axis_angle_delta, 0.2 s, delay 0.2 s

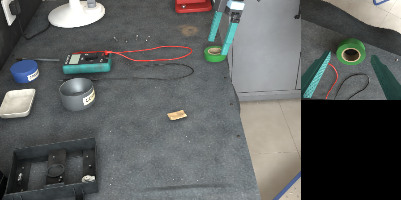R 283 -451 40, 26 -14 -95, 46 89 0, 80. Camera 1116 214 618, -52 -62 -58, -72 69 -9

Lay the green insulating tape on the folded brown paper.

position: 0.4 -0.3 -2.3; rotation: -0.90 0.40 -0.18 0.1
